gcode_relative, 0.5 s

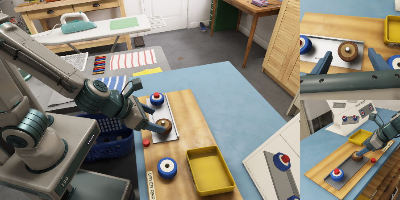R 500 108 970, 57 41 -71, 58 -81 0, 80. Camera 642 -294 1419, -27 71 -65, 96 27 -10

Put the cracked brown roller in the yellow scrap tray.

G91 G1 X9.0 Y12.8 Z0.1 A0.6 B-0.4 C1.4 S79.6
